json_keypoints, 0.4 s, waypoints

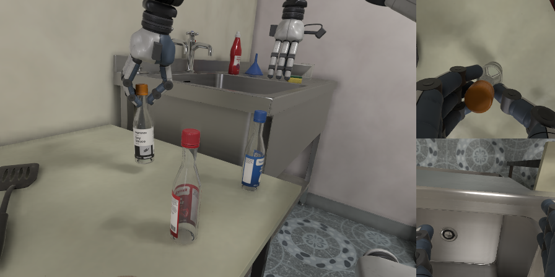R 542 -291 260, 0 0 -100, 0 100 0, 126, tips 0 -75 145, 23 74 147, 0 74 147, -23 74 147. L 790 58 189, 25 -8 -97, -69 -71 -12, 17, tips 0 16 143, 23 -13 145, 0 -19 147, -23 -13 145. Camera 429 547 296, 35 -88 -31, -91 -40 9
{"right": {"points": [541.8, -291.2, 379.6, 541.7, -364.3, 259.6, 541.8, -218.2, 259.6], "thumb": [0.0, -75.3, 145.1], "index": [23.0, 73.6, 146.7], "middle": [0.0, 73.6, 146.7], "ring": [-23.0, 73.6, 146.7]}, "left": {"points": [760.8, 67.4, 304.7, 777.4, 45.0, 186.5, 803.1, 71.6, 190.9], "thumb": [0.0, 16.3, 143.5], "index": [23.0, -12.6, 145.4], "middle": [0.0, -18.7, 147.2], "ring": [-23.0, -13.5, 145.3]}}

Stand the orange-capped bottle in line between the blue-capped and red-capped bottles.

{"right": {"points": [541.5, -291.5, 379.4, 541.3, -364.6, 259.4, 541.4, -218.5, 259.4]}, "left": {"points": [760.8, 67.3, 314.6, 782.4, 50.3, 197.3, 797.7, 66.1, 199.9], "thumb": [0.0, 10.3, 142.5], "index": [23.0, -12.8, 145.4], "middle": [0.0, -10.2, 144.5], "ring": [-23.0, -13.2, 145.4]}}
